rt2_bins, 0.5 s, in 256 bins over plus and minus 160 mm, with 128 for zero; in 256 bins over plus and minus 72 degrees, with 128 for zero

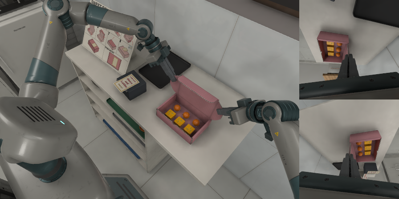R 633 -158 158, 17 58 -80, -94 33 4, 2. L 632 99 157, 17 -58 -79, 94 34 -5, 2. Camera 128 -266 819, 41 43 -80, 72 -69 0

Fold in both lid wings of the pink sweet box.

0 124 140 130 118 134 62 255 124 116 130 138 134 193 255
